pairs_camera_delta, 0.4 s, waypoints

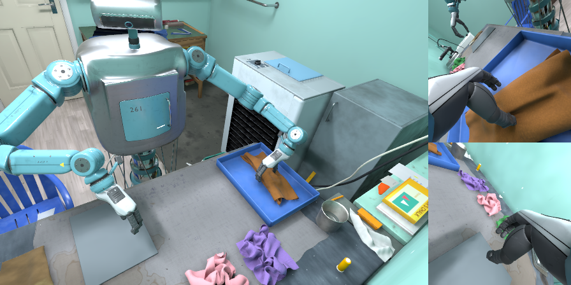R -257 242 743, -2 80 60, 79 38 -48, 45, tips 15 17 124, 21 76 125, 4 77 125. L 235 143 1091, -6 76 65, 85 -30 43, 77, tips 15 -2 125, 21 -94 125, 4 -94 125. Base. Camera 814, 9 -77 -64

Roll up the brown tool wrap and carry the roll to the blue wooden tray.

R: position x=+0 y=+0 z=+0 grip=+1 thumb thumb_x=+0 thumb_y=+0 thumb_z=+0 index index_x=+0 index_y=+0 index_z=+0 middle middle_x=+0 middle_y=+0 middle_z=+0 | L: position x=+5 y=-9 z=-4 rotation rx=+1.1 ry=+2.1 rz=-0.2 grip=+19 thumb thumb_x=+2 thumb_y=+15 thumb_z=-1 index index_x=+0 index_y=-11 index_z=-1 middle middle_x=+0 middle_y=-13 middle_z=+0 | base forward=+0 left=+0 turn_left=+0.0
